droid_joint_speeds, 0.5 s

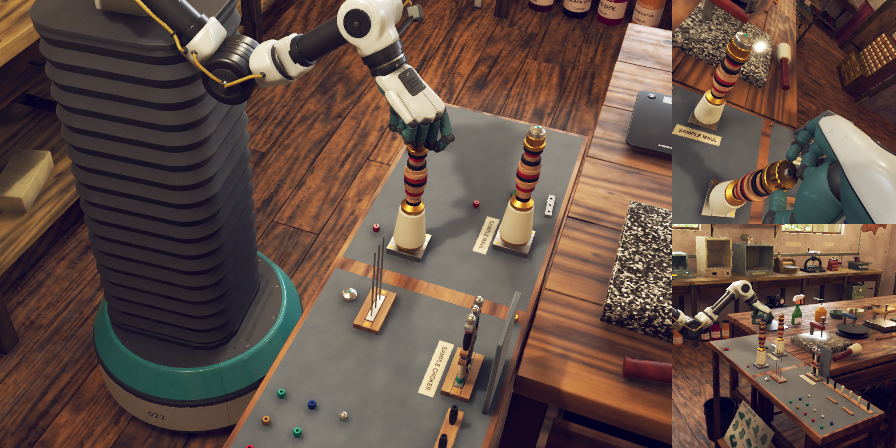R joints 40 -1 87 -15 -93 19, 598 -265 1088, 0 0 -100, 91 -41 0, 21, tips 17 22 107, 17 72 108, 7 44 71, -9 39 62, -21 39 56. Torso joints 451. Base. Camera 778 -1330 1895, -21 71 -67, 96 29 1

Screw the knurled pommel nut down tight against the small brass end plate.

[0.20, 0.49, -0.24, 1.65, -0.19, -1.65, 0.79, 0.000, 0.004, 0.000, 0.000, -0.002, 0.000, 0.000, 0.000, 0.002, -0.001, 0.002, 0.007, -0.001, 0.000, 0.008, 0.000, 0.000, 0.000, 0.000]
